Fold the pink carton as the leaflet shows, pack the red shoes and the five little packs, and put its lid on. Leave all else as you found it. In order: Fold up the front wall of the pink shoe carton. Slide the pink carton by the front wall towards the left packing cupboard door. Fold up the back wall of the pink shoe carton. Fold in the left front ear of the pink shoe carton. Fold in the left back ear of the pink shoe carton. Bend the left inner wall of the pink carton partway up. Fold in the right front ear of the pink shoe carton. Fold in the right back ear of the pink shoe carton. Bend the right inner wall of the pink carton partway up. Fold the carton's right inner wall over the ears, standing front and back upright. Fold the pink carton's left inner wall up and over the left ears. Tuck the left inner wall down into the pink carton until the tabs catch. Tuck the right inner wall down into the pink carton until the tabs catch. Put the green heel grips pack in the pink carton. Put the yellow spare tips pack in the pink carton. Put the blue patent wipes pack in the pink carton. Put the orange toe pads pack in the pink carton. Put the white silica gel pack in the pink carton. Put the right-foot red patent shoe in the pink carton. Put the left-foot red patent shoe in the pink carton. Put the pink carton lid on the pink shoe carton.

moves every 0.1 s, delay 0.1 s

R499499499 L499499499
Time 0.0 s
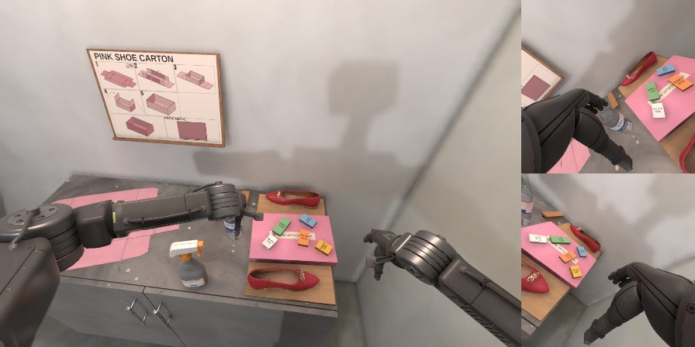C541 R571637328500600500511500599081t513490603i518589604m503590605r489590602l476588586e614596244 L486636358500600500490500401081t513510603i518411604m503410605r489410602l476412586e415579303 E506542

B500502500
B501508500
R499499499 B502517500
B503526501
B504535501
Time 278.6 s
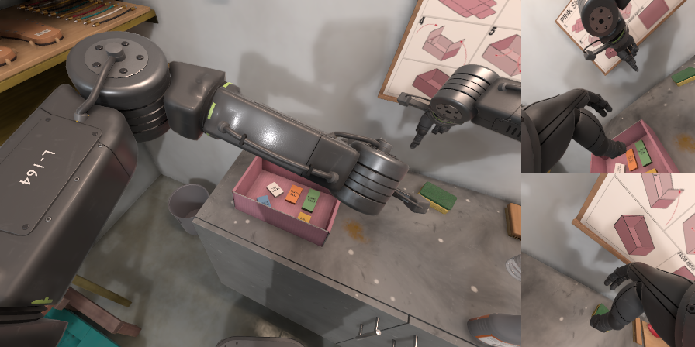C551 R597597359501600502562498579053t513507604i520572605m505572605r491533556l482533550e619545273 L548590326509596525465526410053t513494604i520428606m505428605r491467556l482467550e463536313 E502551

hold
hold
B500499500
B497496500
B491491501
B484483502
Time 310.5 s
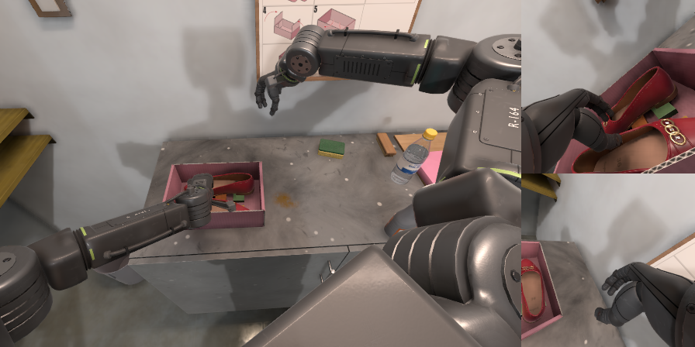C550 R506592387495600497445500583029t512518604i520560605m505560605r492534555l482533550e584540328 L463640354496596527514527405030t513482605i520439605m505440605r491466554l482468548e420578269 E466550

L491446490495487496500l500500501e486469502
L491459490493483495500e494477503
L491468489492479493500l500499501e499484504
L490472489492477493500e502486505
L488473487492476493500e501477506
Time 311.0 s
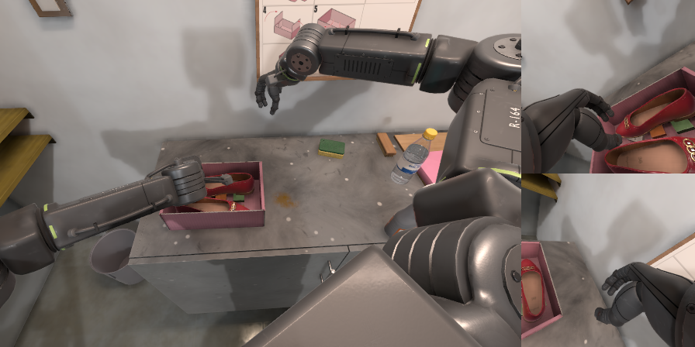C550 R506591387495600497445500583029t512518604i520560605m505560605r492534555l482533550e584540328 L460622351497598519534519408030t513482605i520440605m505440605r491466555l482467550e414566270 E466550

L487472486491476493500e502470507
L487472485491476493500e502461507
L486472485491476493500e505457508
Re498499501 L486472486491476493500e504456505
L485472486491476493500e505455503
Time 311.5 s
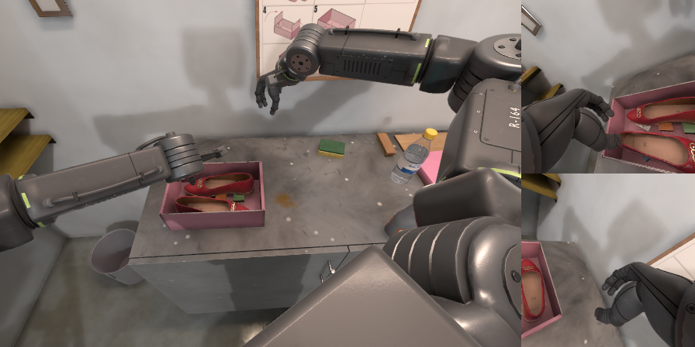C550 R506591387496600497445500583029t512518604i520560605m505560605r492534555l482533550e584540328 L456612346503600508562505422030t513482605i520440605m505440605r491466555l482467550e414555272 E466550

L485472485491476493500e507454502
L485471485492475493500e509451500
L485471485492475493500e510452498
L485472486492476493500e511456497
L486473486492477493500e511461496
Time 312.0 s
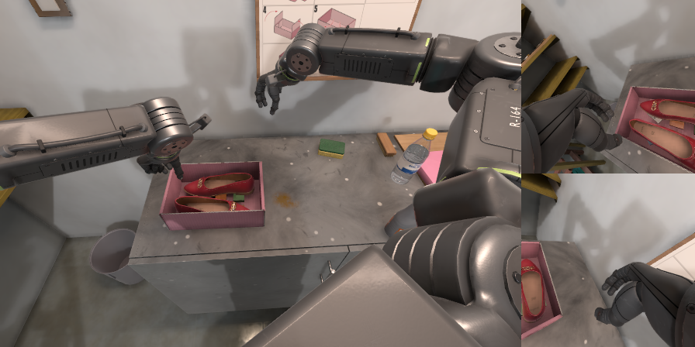C550 R506591387496600497445500583029t512518604i520560605m505560605r492534555l482533550e584540328 L450601340511599499584490446030t513482605i520440605m505440605r491466555l482467550e416537272 E466550

L487475487492479494500e511467496
L489480489494483495500e509474496
L492485492495488497500e508482498
L495491495497493498500
hold
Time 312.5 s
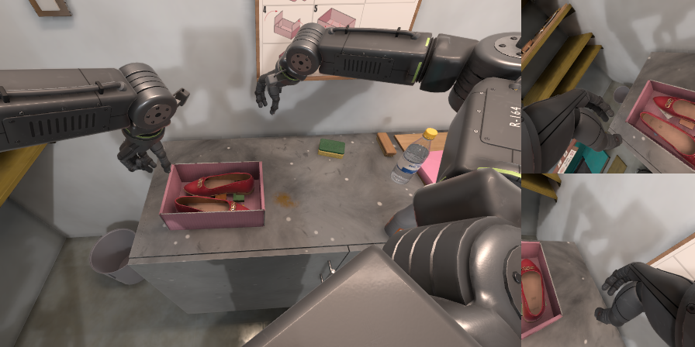C550 R506591387496600497445500583029t512518604i520560605m505560605r492534555l482533550e584540328 L446593336519598494593480469030t513482605i520440605m505440605r491466555l482467550e419524270 E466550

hold
hold
hold
B500499499
L500499498 B497493492
B492482478
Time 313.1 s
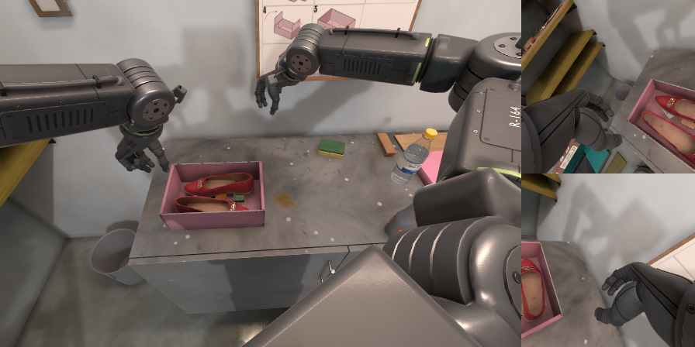C550 R506591387496600497445500583029t512518604i520560605m505560605r492534555l482533550e584540328 L446593336520598493593479471030t513482605i520440605m505440605r491466555l482467550e420523270 E466550

B486469462
B482459450
B479453442
B477451438
B478452440
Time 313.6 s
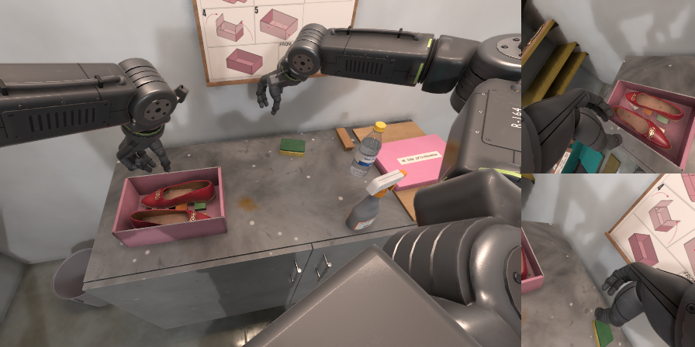C550 R507591387496600497445500583029t512518604i520560605m505560605r492534555l482533550e585540327 L447593336520598493593479471030t513482605i520440605m505440605r491466555l482467550e421523270 E466550

B481458448
B485467459
B490479473
B496491489
B499495497
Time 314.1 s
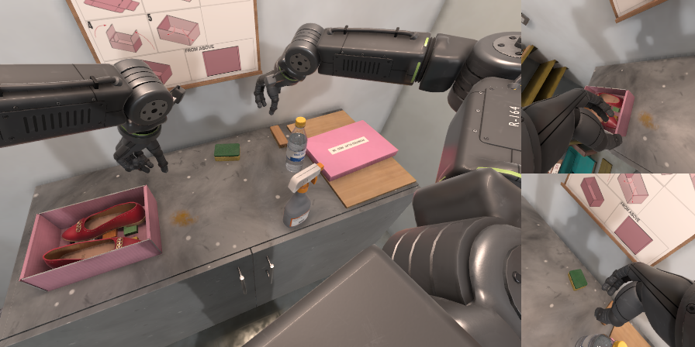C550 R505591387495600497445500583029t512518604i520560605m505560605r492534555l482533550e581540328 L445592336519598493593480471030t513482605i520440605m505440605r491466555l482467550e417523269 E466550

B500490498
B498481494
B497472491
B496465488
B495458487
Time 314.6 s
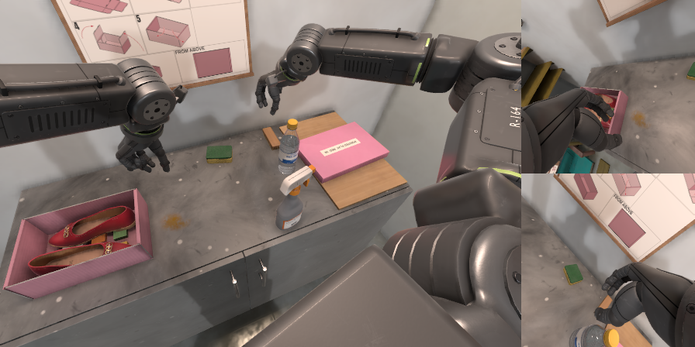C550 R507591388496600497445500583029t512518604i520560605m505560605r492534555l482533550e587540328 L447593336520598494593479471030t513482605i520440605m505440605r491466555l482467550e422523271 E466550

B494453485
B494449483
B494446482
B493442481
B493440480
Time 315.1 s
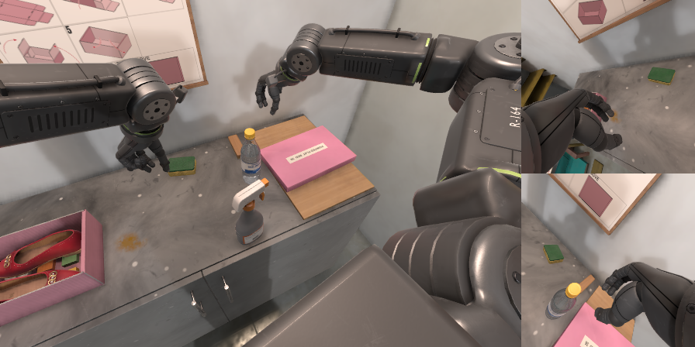C550 R506591388496600497445500583029t512518604i520560605m505560605r492534555l482533550e585540328 L446593336520598493593479471030t513482605i520440605m505440605r491466555l482467550e421523270 E466550

B493440480
B493440480
B493441481
B493444481
B494448483
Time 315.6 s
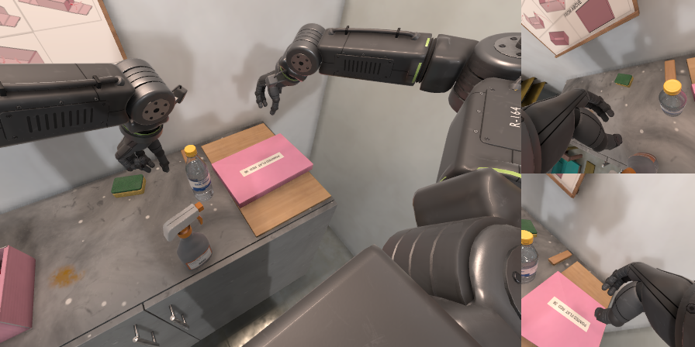C550 R506591387495600497445500583029t512518604i520560605m505560605r492534555l482533550e584540328 L446593336519598493593479471030t513482605i520440605m505440605r491466555l482467550e420523269 E466550

B494453484
B495458486
B496464488
B497470490
B497478493
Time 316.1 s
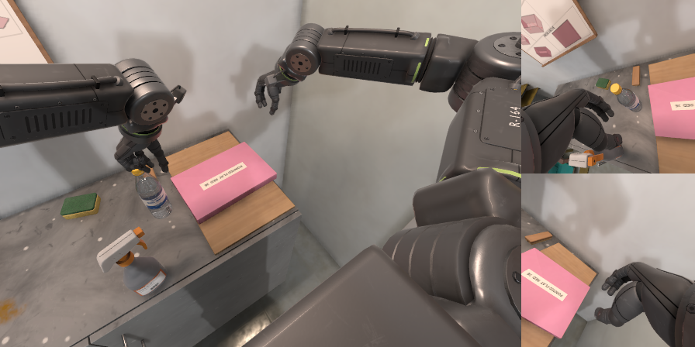C550 R505591387495600497445500583029t512518604i520560605m505560605r492534555l482533550e583540328 L445593336519598493593480471030t513482605i520440605m505440605r491466555l482467550e419523269 E466550

B498486495
hold
hold
hold
hold
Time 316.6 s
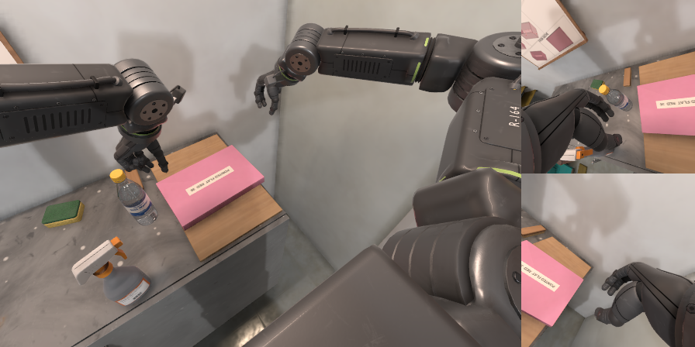C550 R505591387495600497445500583029t512518604i520560605m505560605r492534555l482533550e583540328 L445593336519598493593479471030t513482605i520440605m505440605r491466555l482467550e419523269 E466550

hold
hold
hold
hold
hold
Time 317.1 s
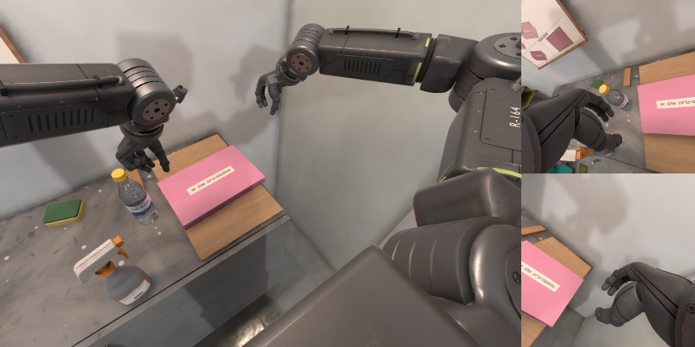C550 R506592387495600497445500583029t512518604i520560605m505560605r492534555l482533550e584540328 L446593336519598493593480471030t513482605i520440605m505440605r491466555l482467550e420523270 E466550

Li500499501
Lt500506501i500492502m500496501r500501503
Lt500516501i499484502m499487502r500502517l502503509
Lt500524499i498477499m499477501r498484540l500494530
Lt500523497i498479497m498476499r498455544l496468540
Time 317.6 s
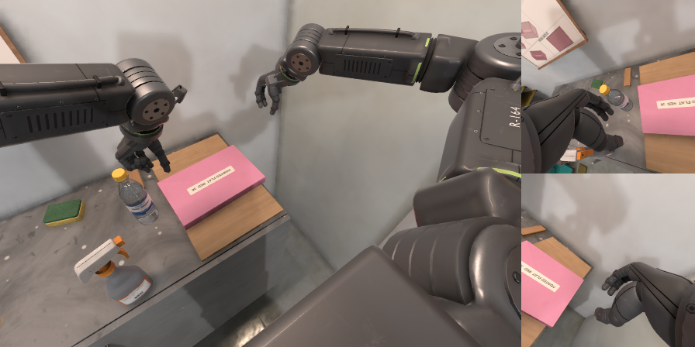C550 R506591387496600497445500583029t512518604i520560605m505560605r492534555l482533550e584540328 L446593336520598493593479471041t512487606i520432607m505436606r491468560l482468552e420523270 E466550

Lm499482498r498444528l493445526
Lr500462508l494451507
Lt500503500r500482498l499477497
Lr500492499l500493497
Ll500496498
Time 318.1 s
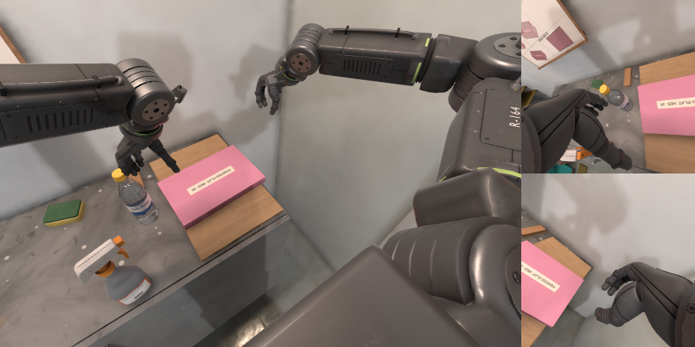C550 R506591387496600497445500583029t512518604i520560605m505560605r492534555l482533550e584540328 L446593336520598493593479471081t512510603i518411604m504410605r490415603l476416588e420523270 E466550

Rt501499501i500502500m500501500
Rt500493502i500510502m500506501r500499506l501499502
Rt500482502i499519502m500516502r499500522l501497514
Rt500476499i498525499m499524501r498522543l499511534
Rt501479497i498519497m498523499r497553540l494539538
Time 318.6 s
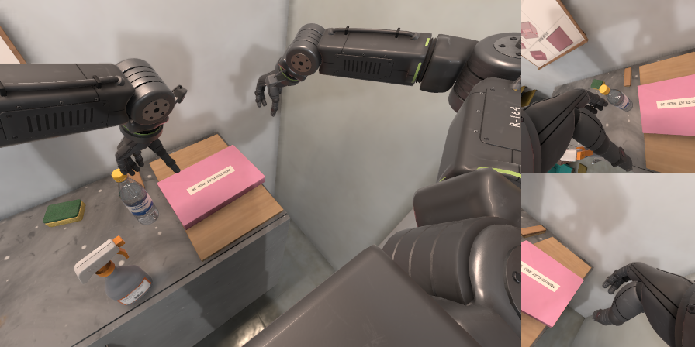C550 R506591387496600497445500583045t512511606i520570608m505566606r492532563l483531554e584540328 L446593336520598493593479471081t512511603i518411604m504410605r489410602l476412586e420523270 E466550

Rm498515498r498556524l492555522
Rr500532506l494542504
Rr500514498l499522494
Rm500501500r500505499l501508496
E502500
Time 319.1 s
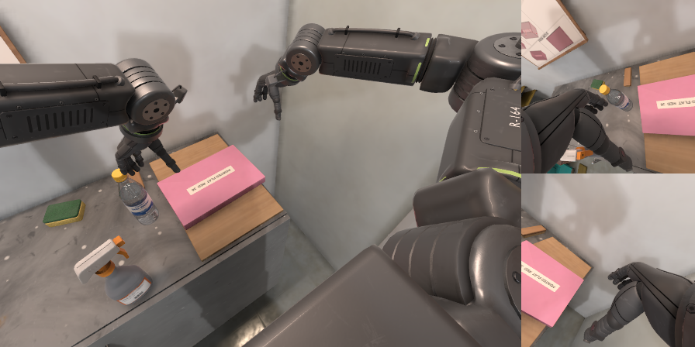C550 R506591387496600497445500583081t513490603i518589604m503589605r490585603l476583588e584540328 L446593336520598493593479471081t512511603i518411604m504410605r489410602l476412586e420523270 E466550

E517500
E544499
E573498
E589498
E581498
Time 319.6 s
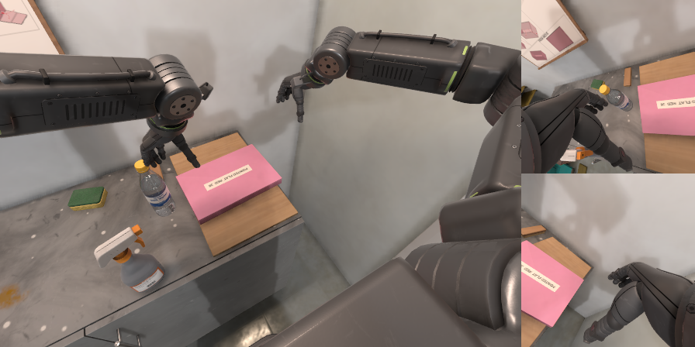C549 R528591385495600498457500590081t513490603i518589604m503590605r489590602l476588586e596540315 L461593342518598491588479458081t512511603i518411604m504410605r489410602l476412586e426523281 E474550

E554499
hold
hold
hold
hold
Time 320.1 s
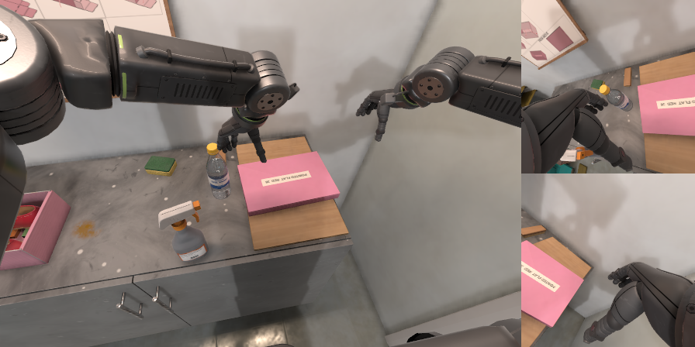C549 R570592371495600499484500599081t513490603i518589604m503590605r489590602l476588586e616540285 L494593349515598486573479435081t512511603i518411604m504410605r489410602l476412586e443523300 E490549

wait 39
R499504499 L499504498
R499511500 L499510498e505502501
R498523503 L499521498e506507503
R498536505 L499533498e507516506
R497550508 L500546498e503530509
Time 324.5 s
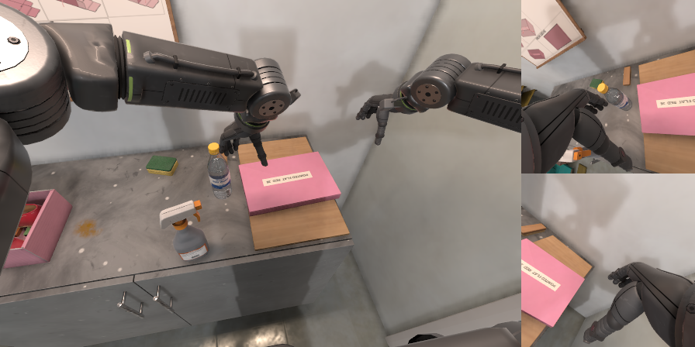C549 R570596372495600499484500599081t513490603i518589604m503590605r489590602l476588586e616541285 L494597349515598486573479435081t512511603i518411604m504410605r489410602l476412586e444523300 E491549

R497561510 L499558498e500545511
R496569511 L499565497e499554511
R496572511 L499569497e500560509
R496573511e485515519 L499569497e501563506
R496572510e474529527 L500568496e502565502
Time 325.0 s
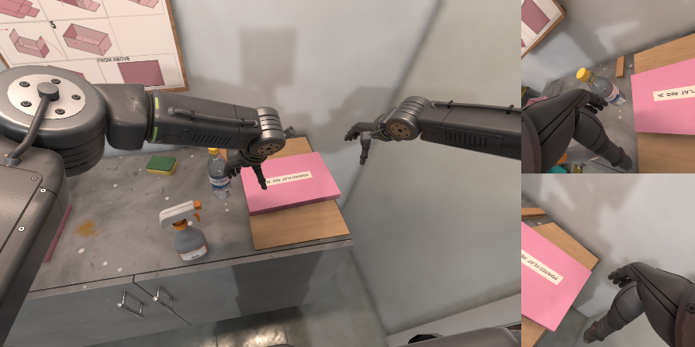C549 R569620376495600499484500599081t513490603i518589604m503590605r489590602l476588586e611546292 L494620349515598486573479435081t512511603i518411604m504410605r489410602l476412586e444539304 E491549

R497566509e474530525 L500562496e502561498
R497558507 L499554497e502555495
R497544503 L499541498e502544494
R498531501 L499528498e501533494
R498517499 L499515498e501520496
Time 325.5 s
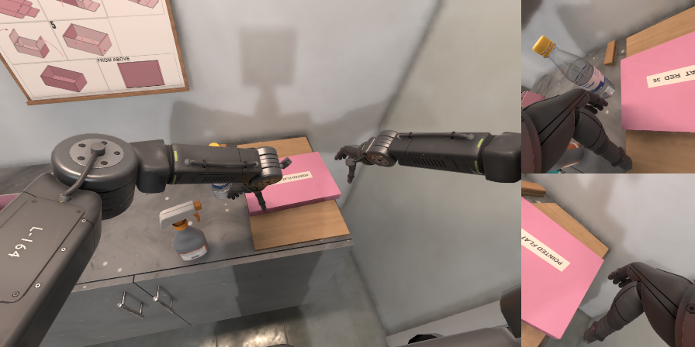C549 R568643379495600499484500599081t513490603i518589604m503590605r489590602l476588586e603556301 L494641348515598485573479435081t512511603i518411604m504410605r489410602l476412586e445561303 E491549

Le501509498
hold
hold
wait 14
R499501498 L500501499
R499505499 L500504499e502508498
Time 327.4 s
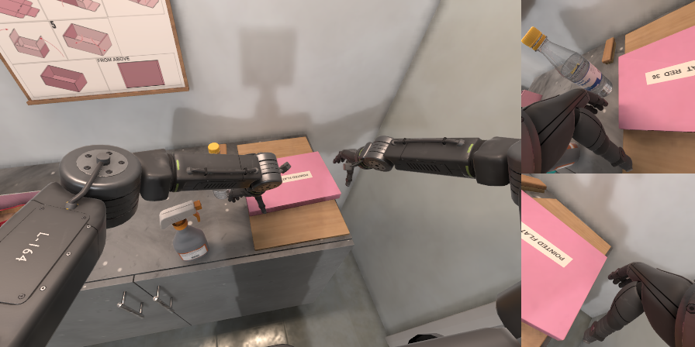C549 R568647380495600499484500599081t513490603i518589604m503590605r489590602l476588586e601559302 L494644348515598486573479435081t512511603i518411604m504410605r489410602l476412586e445565303 E491549

R499511499 L500511499e501517495
R499517499 L499517499e502525493
R498521498 L499522499e503529491
R498523498 L500524500e506530490
R495521497 L503521500e508526490
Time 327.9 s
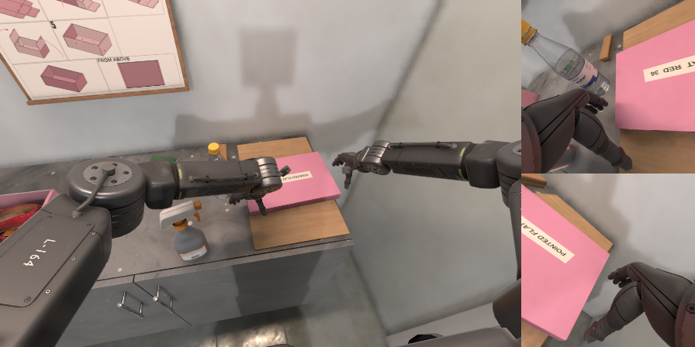C549 R568651380495600499484500599081t513490603i518589604m503590605r489590602l476588586e599561303 L494648348515598486573479435081t512511603i518411604m504410605r489410602l476412586e445572301 E491549

R493517497 L505517500e511521492
R491510497 L506511500
R491505496 L506506500
L505502500
hold
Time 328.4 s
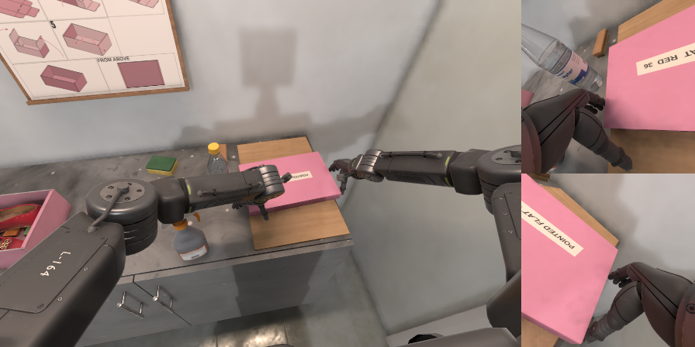C549 R566658379495600499484500599081t513490603i518589604m503590605r489590602l476588586e597566304 L496655349515598486573479435081t512511603i518411604m504410605r489410602l476412586e448579298 E491549

hold
Rt501499500
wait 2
Ri499500500
R498499498 L500498499
R497499498t502500500 L501499499
Li501502500
R497499498i501500500 L501499499i502502501
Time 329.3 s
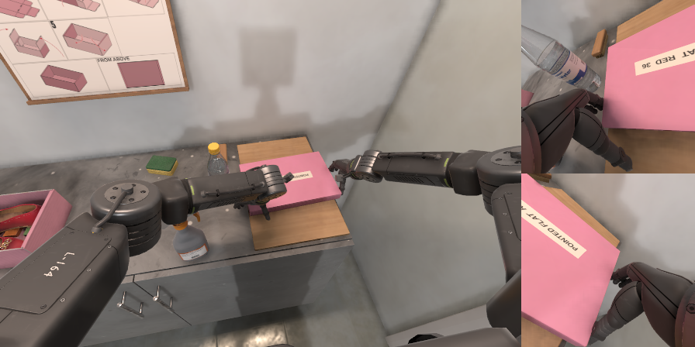C549 R565658379495600499484500599081t511489603i517589604m503590605r489590602l476588586e597566304 L497655349515598486573479435081t512511603i517410604m504410605r489410602l476412586e450579298 E491549

hold
R497499498t503500500 L501499499i502503501
Rt504500500
Rt504501500i502500500 Li502505501
Rt505501500 L501499499i503505501
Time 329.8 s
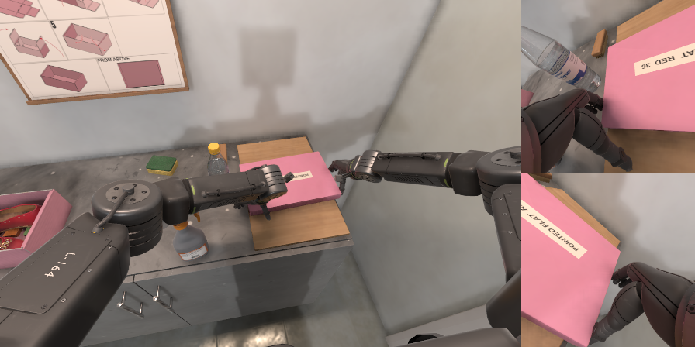C549 R565658379495600499484500599081t511490603i517589604m503590605r489590602l476588586e597566304 L497655349515598486573479435081t512511603i517410604m504410605r489410602l476412586e450579298 E491549

Li503506502
Rt505501500 Li503507502
Rt505503501 Li503509503
L501500499i503510503
Rt506502501 Li503510503
R497499498i502500500 Li503510502
Rt507502500 Li503510502
Rt508502500i503501500
Rt506504502i502499500m500499500r500499500
R497495498t503511503i501493501m500493500r500493500l500496502 L502495499
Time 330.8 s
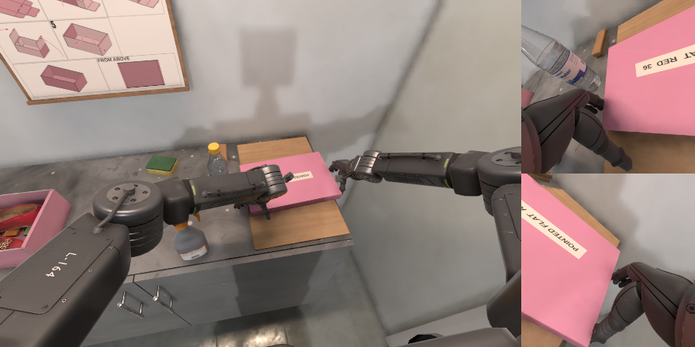C549 R565658379495600499484500599081t511492603i517589604m503590605r489590602l476588586e597566304 L497655349515598486574480435081t512511603i517417605m504410605r489410602l476412586e450579298 E491549

R497490499t502510502i500488501m500488500r500488500l500491504 L503490499
R498480499t502508501i500492501m500489500r500489500 L504480499i504508502e498489504
R499470499i501492501m500495500r500496500l500495503 L504470499e496476508
R499456499t504502501i501496501m501500500r500498500 L504457499e496460513
R499444498t505506501i502493501m500499500 L503444499e495445515
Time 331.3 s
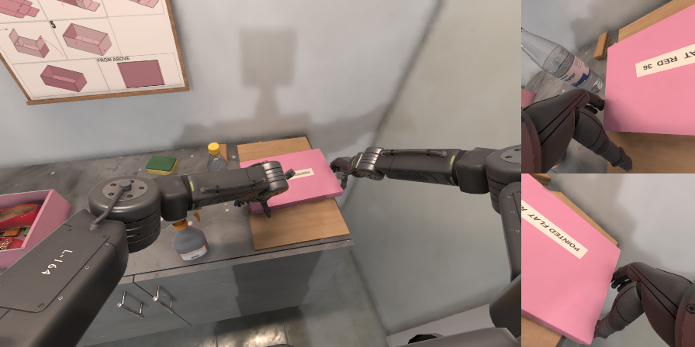C549 R565653379495600499484500599070t508497604i516583604m503578605r489578603l476579590e599564303 L498651349515598486574480435081t512511603i517418606m504410605r489410602l476412586e449577299 E491549

R498435498m500499500 L503435499i503506501e497435514
R498430498 L503430499e498431510
R498427498t505506501 L503428498
R498426498 L503427498e501434501
R498426498 L502426498e502435497
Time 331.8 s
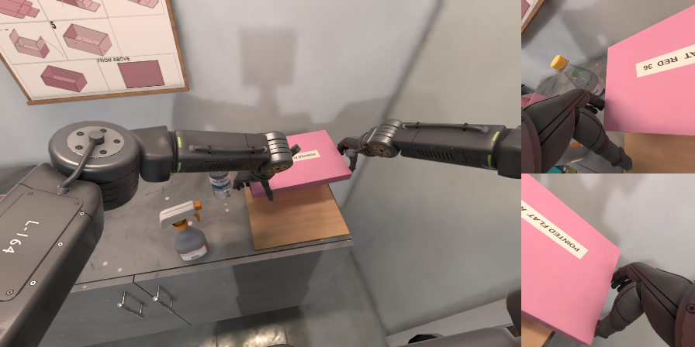C549 R566631379495600500485500599068t508499604i516581604m503577605r489577602l476579590e606552298 L499628350515598487574480435081t512511603i517418606m504410605r489410602l476412586e447554304 E491549

R497426498 L502426499e504436493
R496429497 L501429498e504441490
R495434496 L500435497e503448488
R487446493 L492447494500502499500e495455487
R477459489500500500500 L481459491e487457485
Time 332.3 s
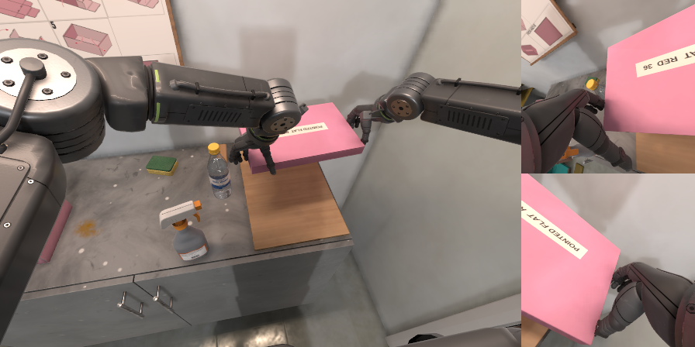C549 R566604379495600500485500599067t508499604i516581604m503577605r489577602l476579590e610542293 L499601350515598487574480435081t512511603i517418606m504410605r489410602l476412586e447530302 E491549

R463472483500501500500 L466472486500503499500e478456482
R450480477 L453481482e468459479
R442486473500502500500 L444487478499503500500e458467478
R438489471 L440490476499503500500e451476477
R440491472500502500500 L442491477
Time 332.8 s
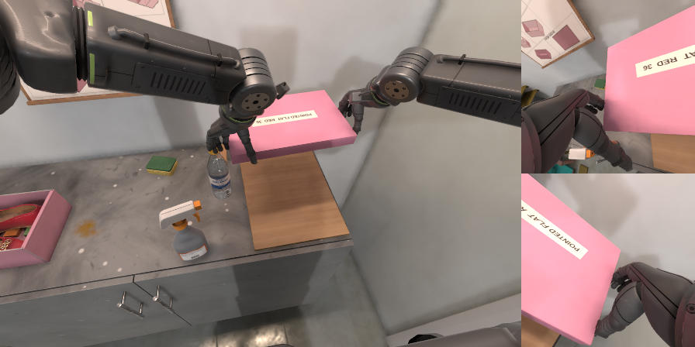C549 R554593374495600499486500599067t508499604i516581604m503577605r489577602l476579590e609538294 L486590345515598487572480434081t512511603i517418606m504410605r489410602l476412586e437514295 E491549

R444492474e479488518 L446492479500503500500
R454493478500501500500e480488516 L457494482500503500500
R466494483 L469496486
R478496488 L482497491i504507501
L491498495
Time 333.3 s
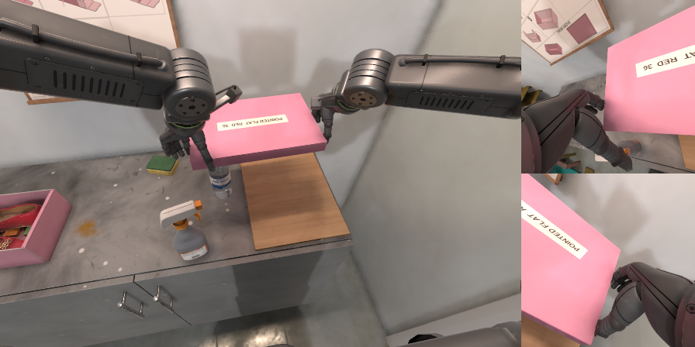C549 R536590365495600499489500599067t508499604i516581604m503577605r489577602l476579590e603533300 L467587338515598486571480432081t512511603i517418606m504410605r489410602l476412586e421508287 E491549

hold
hold
hold
hold
hold
hold
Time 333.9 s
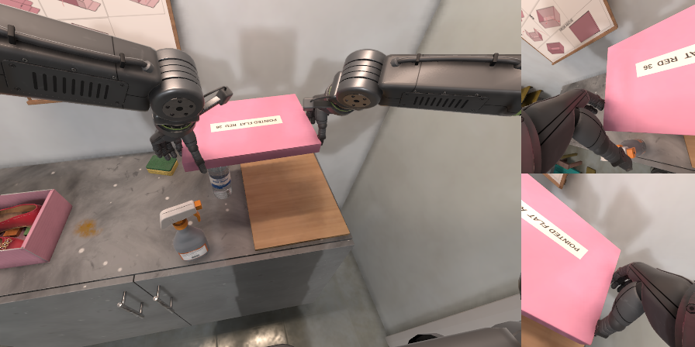C549 R533590364495600499489500599067t508499604i516581604m503577605r489577602l476579590e602533300 L464587337515598486571480432081t512511603i518418606m504410605r489410602l476412586e418508285 E491549

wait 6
Li503506501
hold
hold
Li503507502
hold
hold
Li503507501
Li503506501
Li503505501
hold
Li503505501
Li503505501
hold
hold
hold
Li502505501
hold
hold
hold
B500502500
